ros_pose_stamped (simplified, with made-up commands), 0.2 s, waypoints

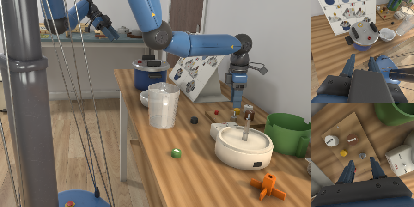R 494 -448 93, 5 -4 -100, -78 -63 -1, 47. L 469 272 237, 28 -69 -67, -93 -37 -1, 42. Base. Camera -483 -931 488, 68 63 -37, 69 -72 5
right_pose: {position: {x: 0.4941, y: -0.4477, z: 0.0925}, orientation: {x: 0.901, y: -0.433, z: 0.031, w: 0.007}}
right_gripper: {position: 0.0469}
left_pose: {position: {x: 0.4689, y: 0.2718, z: 0.2371}, orientation: {x: 0.756, y: -0.513, z: 0.338, w: 0.226}}
left_gripper: {position: 0.0421}
base: {forward: 0.0000, left: 0.0000, turn_left: 0.000}

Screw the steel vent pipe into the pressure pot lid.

right_pose: {position: {x: 0.4960, y: -0.4485, z: 0.0809}, orientation: {x: 0.901, y: -0.433, z: 0.005, w: 0.003}}
left_pose: {position: {x: 0.4686, y: 0.2720, z: 0.2372}, orientation: {x: 0.756, y: -0.513, z: 0.338, w: 0.226}}
base: {forward: 0.0000, left: 0.0002, turn_left: 0.000}
